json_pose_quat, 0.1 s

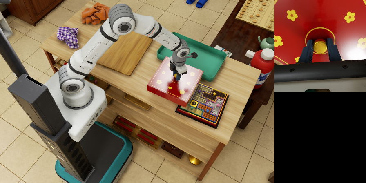R 455 -382 145, 0 0 -100, -58 -81 0, 29. Base. Camera -400 -681 1314, 46 31 -83, 53 -85 -2
{"arm": {"position": [0.455, -0.382, 0.145], "rotation": [0.001, -0.952, 0.307, 0.000], "gripper": 0.029}, "base": [0.000, 0.000, 0.000]}

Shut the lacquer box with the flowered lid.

{"arm": {"position": [0.456, -0.438, 0.146], "rotation": [-0.003, -0.953, 0.302, 0.002], "gripper": 0.000}}
